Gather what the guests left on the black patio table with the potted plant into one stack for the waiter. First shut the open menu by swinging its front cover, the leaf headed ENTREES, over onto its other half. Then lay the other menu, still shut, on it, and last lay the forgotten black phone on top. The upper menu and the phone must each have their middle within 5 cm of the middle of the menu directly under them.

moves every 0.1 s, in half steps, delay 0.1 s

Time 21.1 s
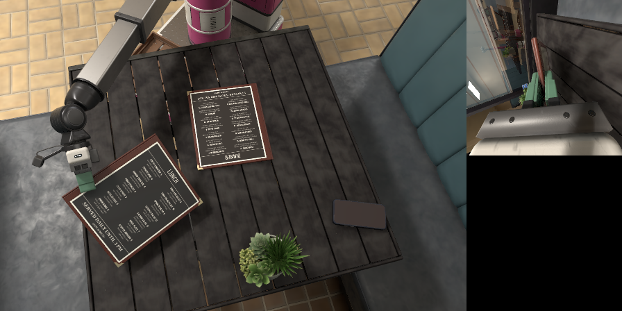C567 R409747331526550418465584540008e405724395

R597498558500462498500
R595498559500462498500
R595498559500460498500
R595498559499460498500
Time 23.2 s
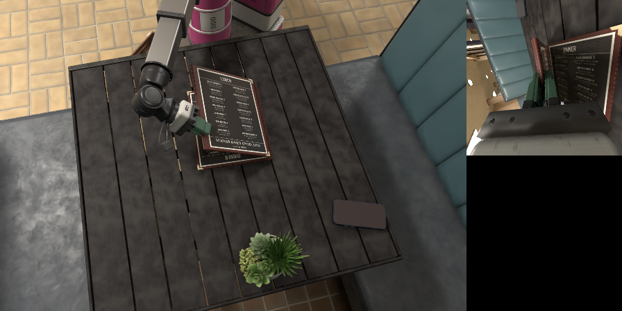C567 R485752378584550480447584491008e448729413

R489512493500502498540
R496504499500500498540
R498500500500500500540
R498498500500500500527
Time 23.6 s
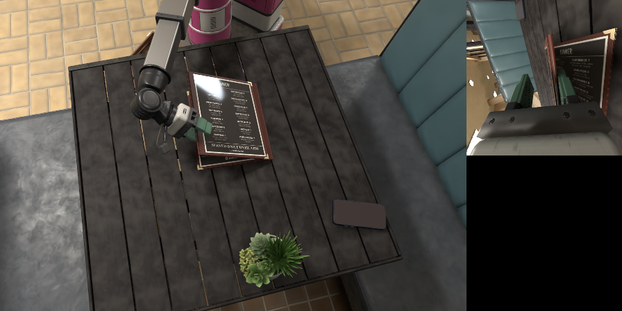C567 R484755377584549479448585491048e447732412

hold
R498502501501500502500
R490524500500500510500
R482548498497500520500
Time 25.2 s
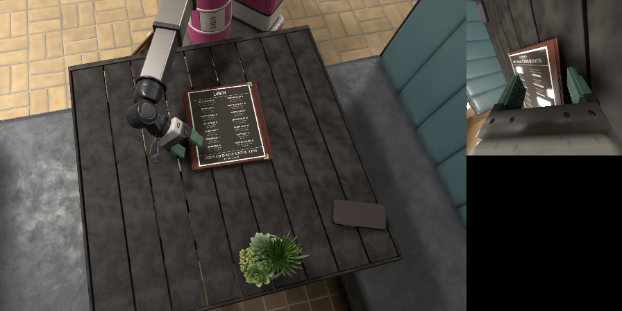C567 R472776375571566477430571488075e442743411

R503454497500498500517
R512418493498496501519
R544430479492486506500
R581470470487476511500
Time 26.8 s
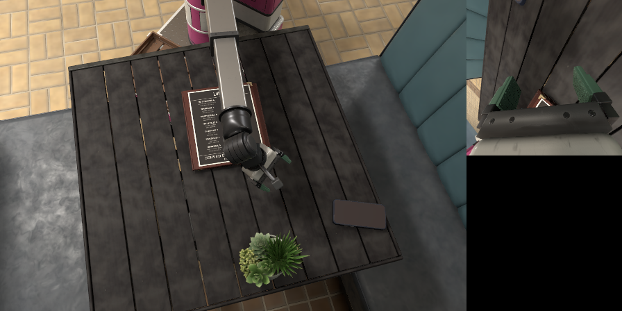C567 R539767349558581495444535425094e504728378

R602502460485470513500
R601500462485470511500
R601500462485472511500
R600500460485472513500
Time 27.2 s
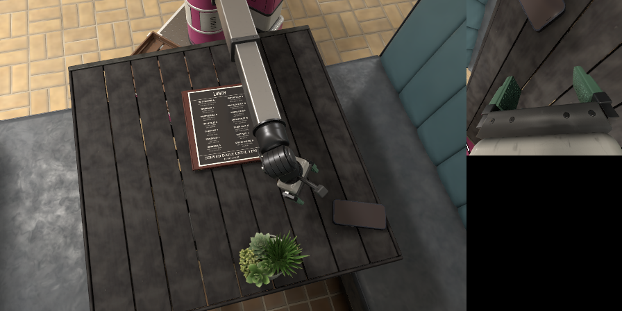C567 R560767341551586498459522411094e527727368

R602502460485472513500
R600502460483470512500
R600502460483470512500
R597506463485472511500
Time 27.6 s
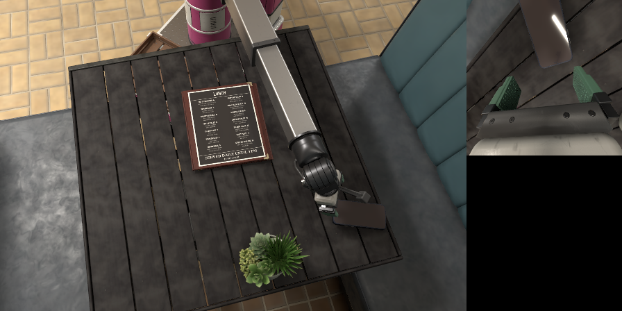C567 R582769332543590497478508403094e550726359

R581528472490480508500
R560548481495490505500
R533538491498496501500
hold
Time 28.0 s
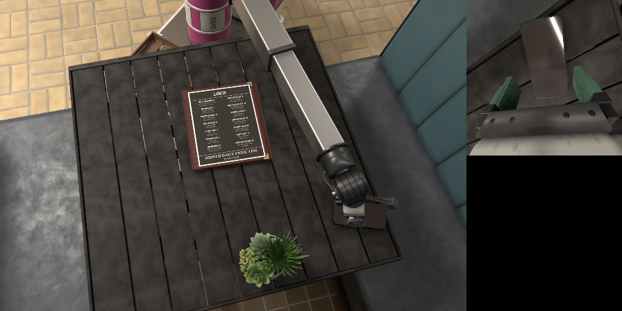C567 R598776327538592497490501400094e569730353

hold
hold
hold
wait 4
R510508494
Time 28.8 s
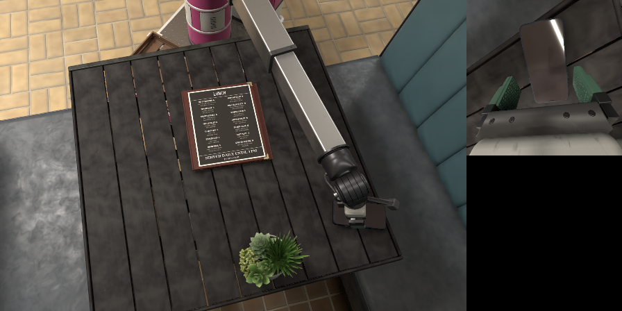C567 R598776327538592497490500400094e570732352

R521522490500502500500
R527528492
R524526495
R515518497
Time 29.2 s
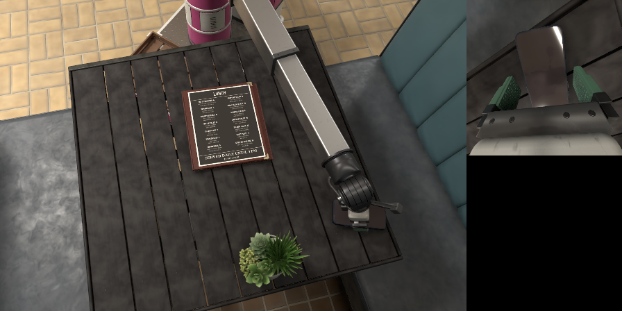C567 R602781325538592496489500401094e574735351

R506508499
R501500502
R500498502500500500466
hold
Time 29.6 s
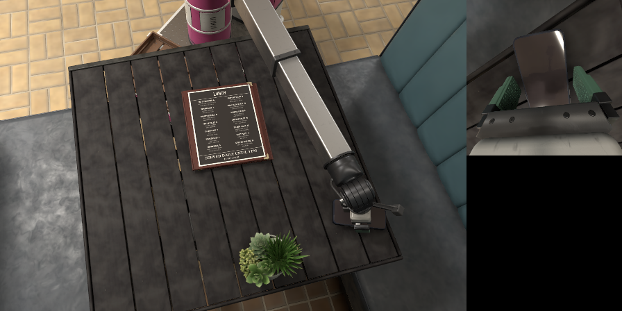C567 R604784325538592496489500401094e576738351

hold
hold
R500492500
R500468500
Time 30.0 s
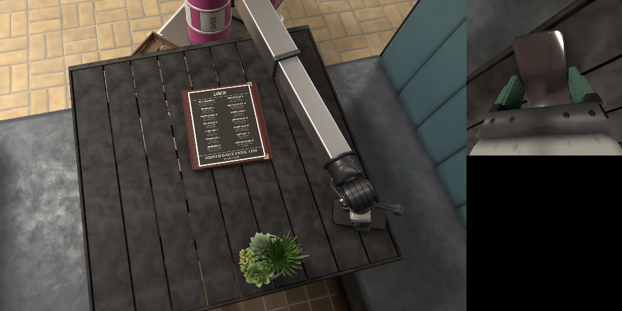C567 R604784325538592496489500401079e576738351

R498444501
R498452501
R498476501
hold
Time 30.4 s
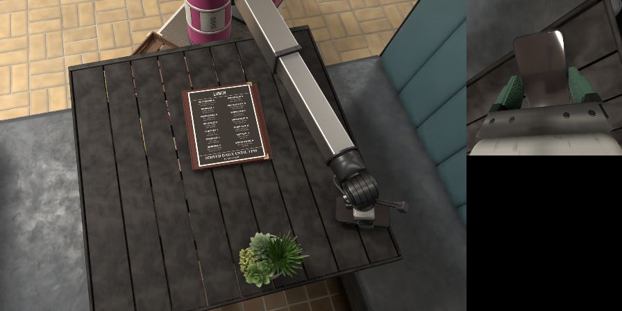C567 R604776325538592496489500401079e576732351

R498494500
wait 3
R500496502
hold
hold
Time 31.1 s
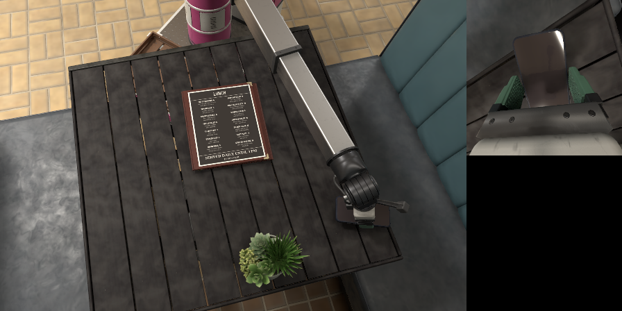C567 R604776325538592496489500401079e576731351

hold
R468470521500510500500
R437450543500522500500
R414452560498530500500
R412476562500532500500
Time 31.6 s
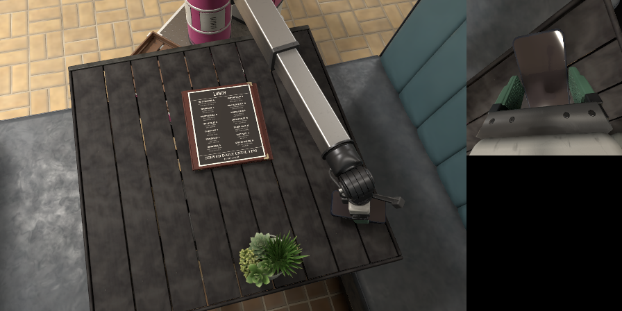C567 R598771329538592493482500402079e570727356

R409490563500532500500
R409494563500532500500
R407496565500532500500
R405496564500534500500
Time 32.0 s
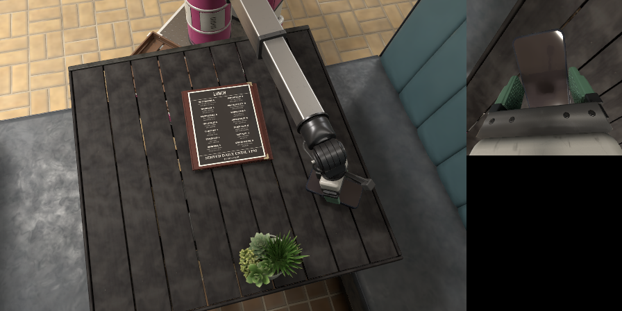C567 R580769342535592485460500408079e554725374

R407496565500534500500
R409496563500532500500
R409498563500532500500
R407498565500532500500
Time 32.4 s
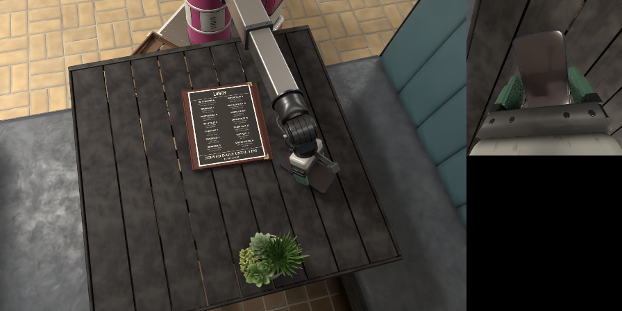C567 R561769356531592476439500421079e538725391

R407496565500532500500
R407496565500532500500
R409498565500532500500
R407498565502534500500
